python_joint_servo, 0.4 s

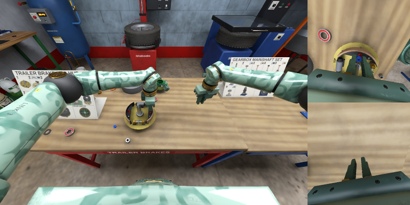R joints 89 43 -102 81 -118 87 4, 535 -283 107, 0 0 -100, 16 -99 0, 16. L joints 86 10 -98 76 -125 94 -49, 495 18 105, 0 1 -100, -100 -2 0, 17. Torso joints 371. Base. Head 0 50. Camera 132 0 583, 64 0 -77, 0 -100 0
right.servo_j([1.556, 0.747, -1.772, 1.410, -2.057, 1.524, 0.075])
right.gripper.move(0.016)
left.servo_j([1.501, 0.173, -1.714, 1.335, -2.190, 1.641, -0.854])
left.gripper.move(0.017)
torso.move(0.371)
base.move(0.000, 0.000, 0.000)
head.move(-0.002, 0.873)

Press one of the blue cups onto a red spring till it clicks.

left.servo_j([1.488, 0.176, -1.719, 1.345, -2.198, 1.631, -0.839])
left.gripper.move(0.000)
